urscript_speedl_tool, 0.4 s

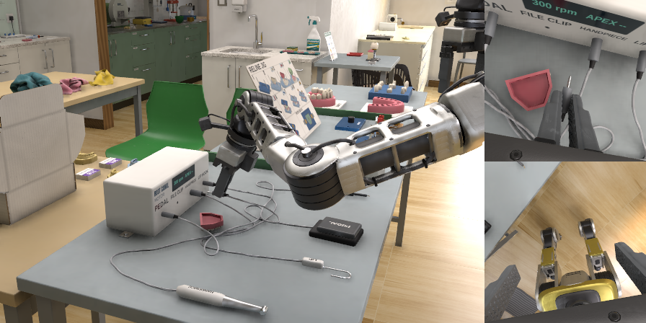R 472 193 1099, 0 100 0, 83 0 55, 110. L -42 424 1057, -35 93 15, 37 -1 93, 10. Camera 494, 0 32 95, 100 -1 0

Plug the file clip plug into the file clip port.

speedl(in_tool([0.000, 0.000, 0.000, 0.00, 0.00, 0.00]), a=5) # right
rq_move(0) # right
speedl(in_tool([0.054, -0.069, 0.070, 0.01, 0.00, 0.00]), a=5) # left
rq_move(255) # left
